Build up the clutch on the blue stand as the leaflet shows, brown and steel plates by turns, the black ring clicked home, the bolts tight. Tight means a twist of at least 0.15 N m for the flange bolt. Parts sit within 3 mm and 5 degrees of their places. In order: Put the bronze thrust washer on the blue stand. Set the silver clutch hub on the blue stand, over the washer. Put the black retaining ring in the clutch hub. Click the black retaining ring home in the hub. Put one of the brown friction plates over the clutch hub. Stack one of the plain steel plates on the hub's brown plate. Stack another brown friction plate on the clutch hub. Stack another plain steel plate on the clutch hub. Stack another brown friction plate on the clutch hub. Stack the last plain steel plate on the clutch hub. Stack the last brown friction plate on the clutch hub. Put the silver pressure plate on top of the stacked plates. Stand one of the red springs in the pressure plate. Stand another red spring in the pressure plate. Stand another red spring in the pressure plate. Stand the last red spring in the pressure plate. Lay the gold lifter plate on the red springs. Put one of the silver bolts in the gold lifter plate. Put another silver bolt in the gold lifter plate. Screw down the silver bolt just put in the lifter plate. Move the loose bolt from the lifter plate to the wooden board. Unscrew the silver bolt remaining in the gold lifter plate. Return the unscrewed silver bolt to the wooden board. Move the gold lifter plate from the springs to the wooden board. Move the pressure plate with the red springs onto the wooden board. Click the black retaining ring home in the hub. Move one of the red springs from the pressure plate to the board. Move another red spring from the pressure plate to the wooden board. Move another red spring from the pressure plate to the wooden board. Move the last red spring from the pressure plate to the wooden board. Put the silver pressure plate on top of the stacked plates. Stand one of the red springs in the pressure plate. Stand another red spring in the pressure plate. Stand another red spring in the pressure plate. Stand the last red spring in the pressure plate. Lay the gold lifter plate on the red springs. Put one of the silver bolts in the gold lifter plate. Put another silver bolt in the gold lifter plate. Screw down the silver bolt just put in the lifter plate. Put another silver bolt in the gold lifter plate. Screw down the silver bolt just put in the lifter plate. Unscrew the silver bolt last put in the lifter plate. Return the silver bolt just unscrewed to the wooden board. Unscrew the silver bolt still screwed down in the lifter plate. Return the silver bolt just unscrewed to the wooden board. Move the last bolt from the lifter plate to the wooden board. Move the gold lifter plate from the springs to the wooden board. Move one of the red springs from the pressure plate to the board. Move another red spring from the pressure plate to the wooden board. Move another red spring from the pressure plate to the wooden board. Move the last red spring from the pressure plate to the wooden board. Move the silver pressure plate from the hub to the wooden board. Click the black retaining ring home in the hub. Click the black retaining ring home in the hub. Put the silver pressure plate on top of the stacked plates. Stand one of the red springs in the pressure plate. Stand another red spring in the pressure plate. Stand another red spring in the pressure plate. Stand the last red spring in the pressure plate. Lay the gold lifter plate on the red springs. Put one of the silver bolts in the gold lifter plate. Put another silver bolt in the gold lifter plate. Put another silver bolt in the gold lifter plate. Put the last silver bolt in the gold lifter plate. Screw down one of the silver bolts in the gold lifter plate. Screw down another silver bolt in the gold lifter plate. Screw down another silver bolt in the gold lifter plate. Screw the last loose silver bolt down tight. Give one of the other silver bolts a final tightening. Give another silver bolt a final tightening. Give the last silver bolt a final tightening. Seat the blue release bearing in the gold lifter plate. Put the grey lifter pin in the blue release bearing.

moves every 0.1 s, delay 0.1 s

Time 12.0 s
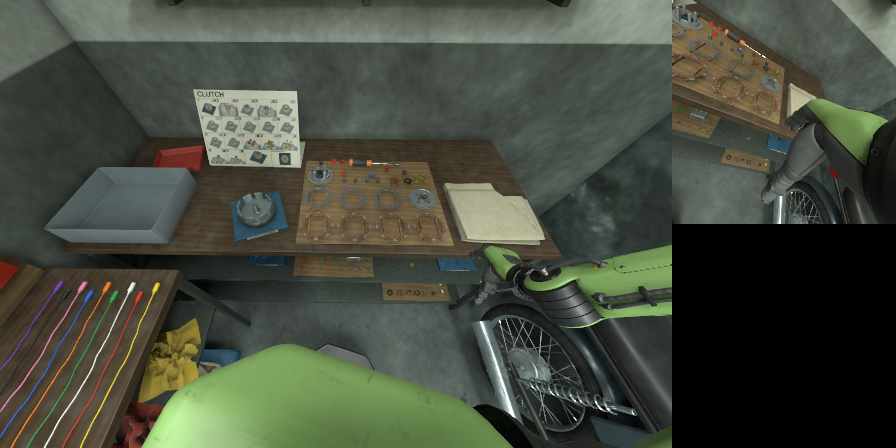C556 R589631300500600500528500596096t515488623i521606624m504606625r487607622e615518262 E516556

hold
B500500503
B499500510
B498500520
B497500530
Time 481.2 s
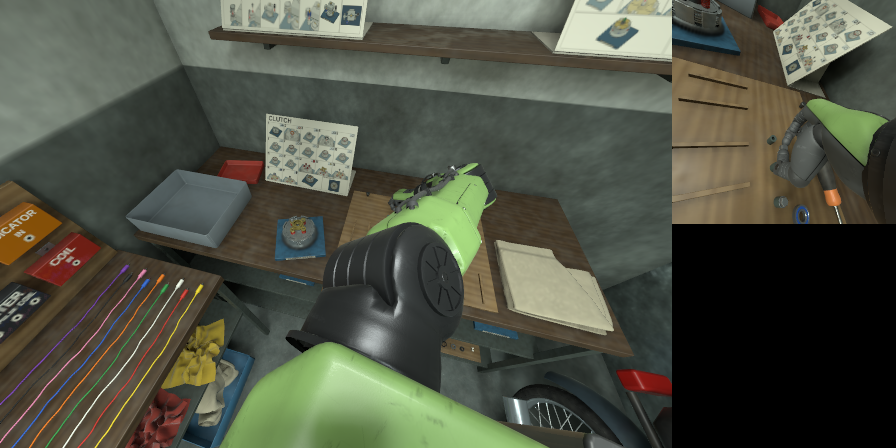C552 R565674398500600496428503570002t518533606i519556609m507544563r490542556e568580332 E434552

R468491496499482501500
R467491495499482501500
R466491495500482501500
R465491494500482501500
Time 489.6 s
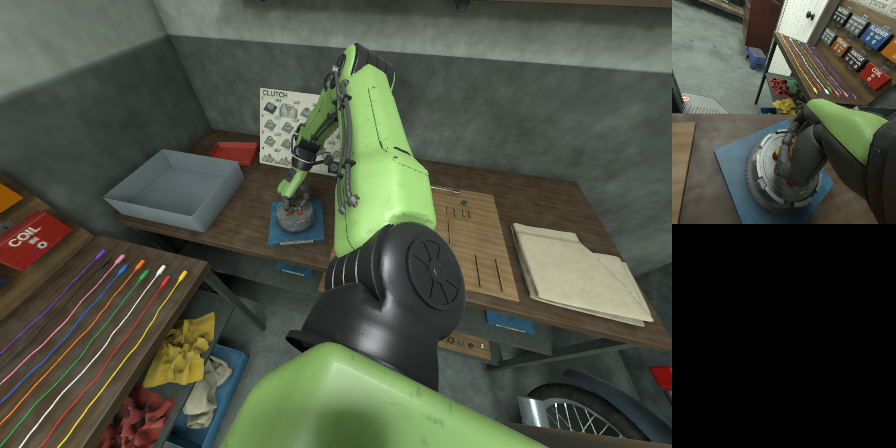C552 R473638372512599491424503435002t517533606i519556609m507545562r490543556e514539355 E434552

hold
Rt499501498m500500501r500499501
hold
Rm500499502r500499502
hold
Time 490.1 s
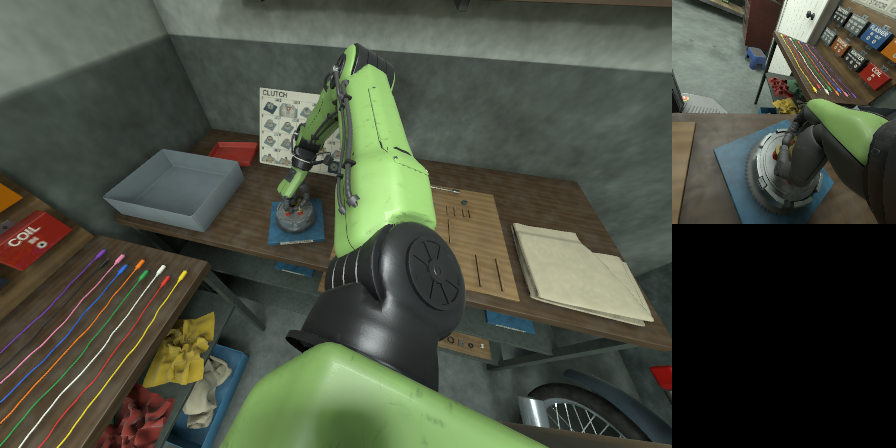C552 R473638372512599491424503435002t517533606i519555609m507545563r490543557e514539355 E434552

Rt499501499i500497498m500500501
Rt500501500i500499500m500501499r500500499
Rt500499500i500502500
Rt500497501i500503500
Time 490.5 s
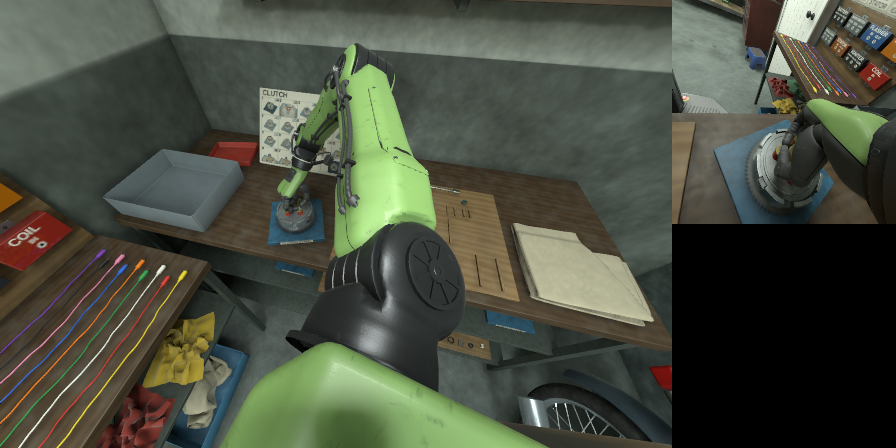C552 R473638372512599491424503435002t517533606i519556609m507545564r490542558e514539355 E434552

Rt500495500i500504499
Rt500495500i499508499m500499502r500500502
Rt500499500m500499505r500499505
Rt500502500i499504500m500500506r500498506
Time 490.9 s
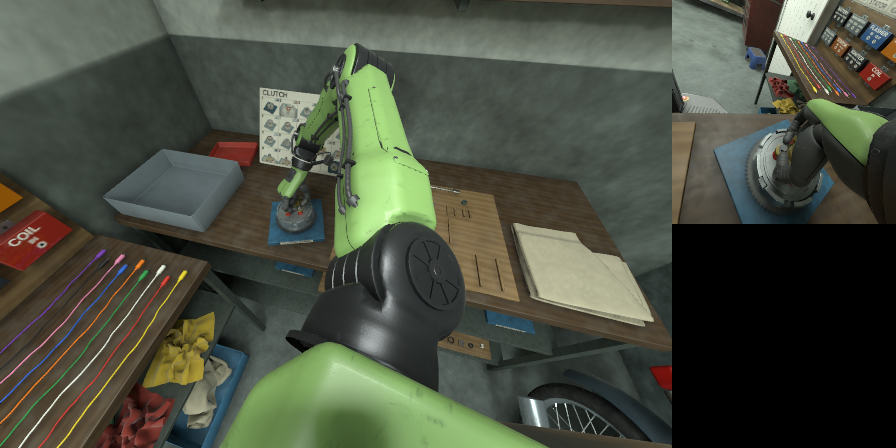C552 R473638372512599491424503435009t517528606i518560608m507545564r490542557e514539355 E434552

Rt501502500m500500506r500499505
Rm500500505r500499504
Rm500499505r500500503
hold
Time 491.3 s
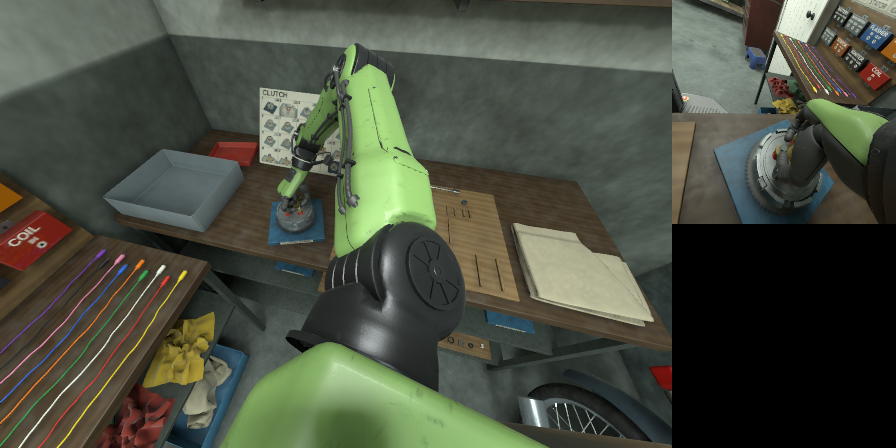C552 R473638372512599491424503435010t517530606i517564608m507544571r490540564e514539355 E434552

hold
R500499499500497501500
R500499499501493502500
R500499500502490503500
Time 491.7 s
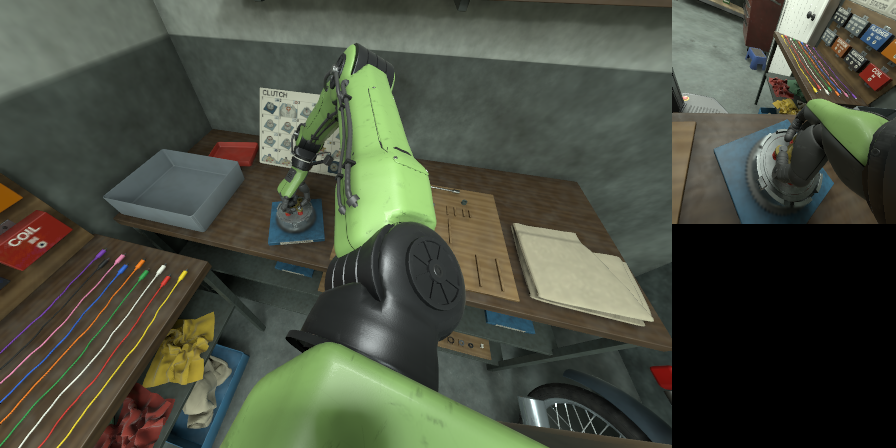C552 R473638372511599492425503434009t518530606i517565608m507543574r490540566e514539355 E434552

R500499500502487504500
R500499499502485504500
R500499499502485504500
R500499500502487504500
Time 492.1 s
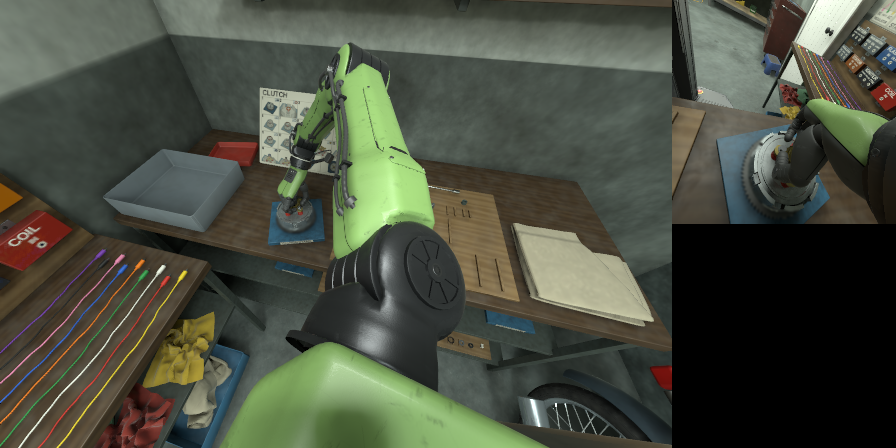C552 R473638372507600496438501421009t518530606i517565608m507543574r490540566e511539355 E434552

R500499500501489504500
R501500500501492503500
R500500500501494502500
R500500500501496501500
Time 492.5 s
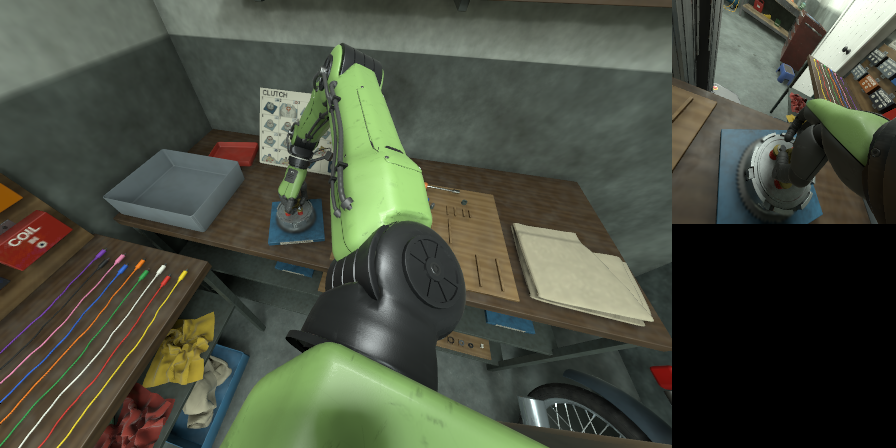C552 R473638372501600499452500412009t518530606i517565608m507543574r490540566e509539355 E434552

R500500500500498501500
R500500500500499500500
hold
hold
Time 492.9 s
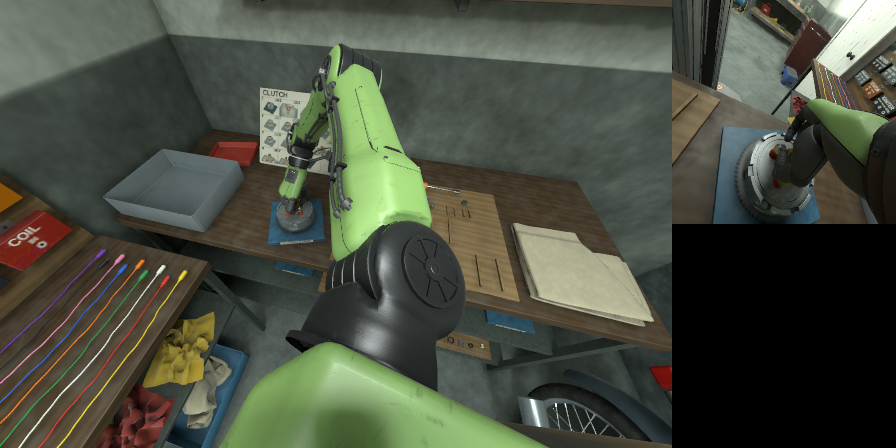C552 R473638372500600500456500410009t518530606i517565608m507543574r490540566e509539355 E434552

hold
R500499499
hold
hold
R500499500
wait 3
Rt500505500i501495500
hold
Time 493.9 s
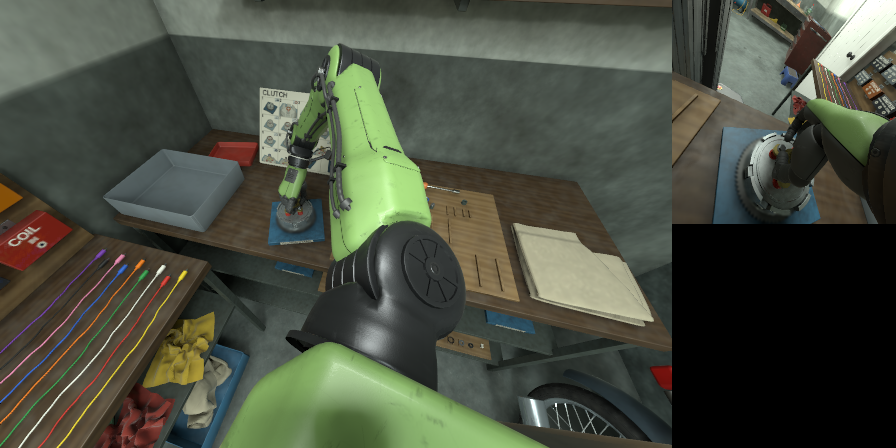C552 R473637372500600500456500410009t518530606i518564608m507543574r490540566e509539355 E434552

Ri501495500
Ri501495500
Ri500495500
Rt500501500i500495500
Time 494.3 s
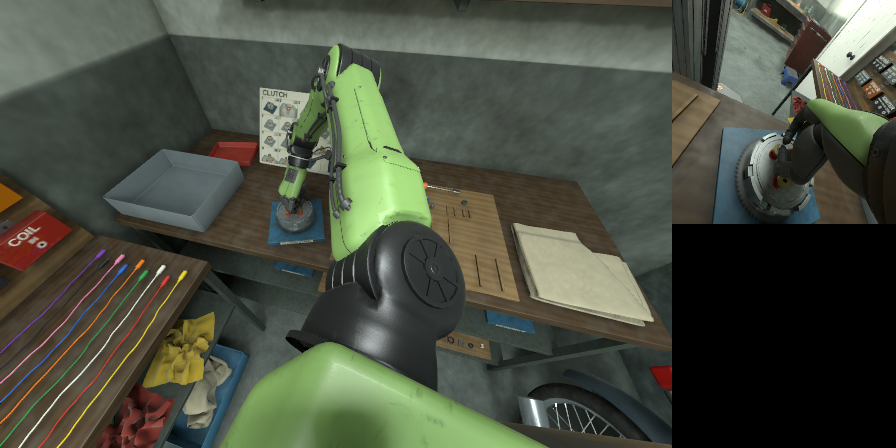C552 R473637372500600500456500410001t518535606i519558608m507543574r490540566e509539355 E434552

Rt500502500i500499500
Rt500499500i500499499
Rt500501499i501497498m500500499
Rt500502498i501495497m500500497r500500497
Rt500503498
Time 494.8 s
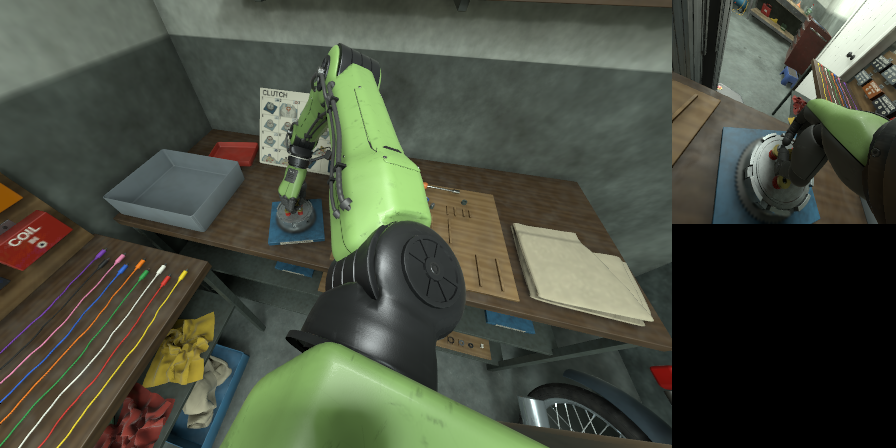C552 R473637372500600500456500410000t518535606i519556608m507543574r490540566e509539355 E434552

Rt501504498i501495498m500500497r500500497
Rm500500497r500500497
Rm500500497
Rt500505498m500500497r500500497
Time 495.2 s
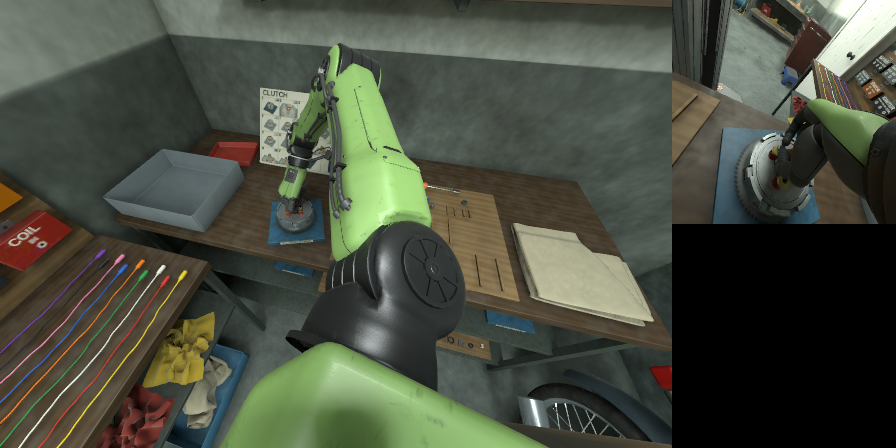C552 R473637372500600500456500410000t518534606i519555608m507544570r490540562e509539355 E434552

Rm500500497r500501497
hold
Ri500495497m500500497r500501498
hold
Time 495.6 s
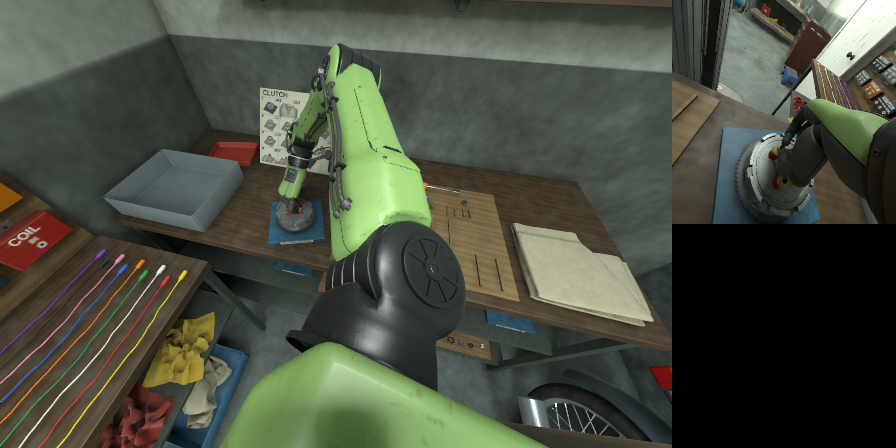C552 R473637372500600500456500410000t518535607i519556608m507544567r490541558e509539355 E434552

Rm500500497r500501498
Rt501504498i501495498m500501498
Rt501502499i501497499m500501500r500501500
Rm500500502r500500502
Rm500500503r500499503
